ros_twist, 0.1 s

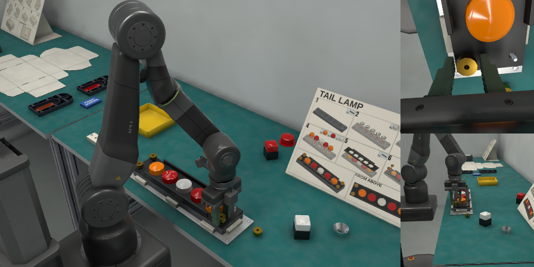R 309 -185 56, 0 0 -100, 100 -4 0, 32. Base. Camera -335 -735 902, 60 58 -55, 69 -73 -2

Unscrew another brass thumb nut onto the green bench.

twist: {linear: {x: -0.002, y: 0.000, z: -0.008}, angular: {x: 0.01, y: 0.00, z: -2.08}}
gripper: {position: 0.032}
cmd_vel: {linear: {x: 0.000, y: 0.000}, angular: {z: 0.00}}
